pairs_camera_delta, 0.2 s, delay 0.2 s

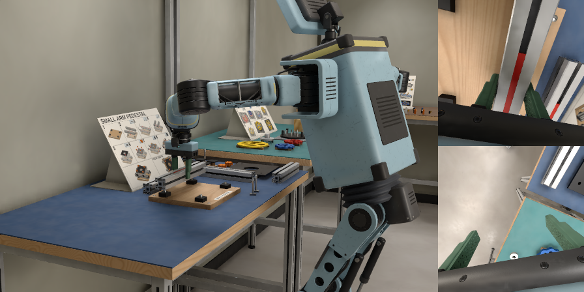R 449 -106 2409, -1 99 17, -98 2 -18, 110. L -134 103 1982, -1 98 18, -90 -9 42, 40. Base. Camera 525, 1 -98 -17

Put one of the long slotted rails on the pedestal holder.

R: position x=+0 y=+0 z=+0 | L: position x=-11 y=+4 z=+7 rotation rx=-0.5 ry=-0.5 rz=-0.1 grip=-10 | base forward=+0 left=+0 turn_left=+0.0
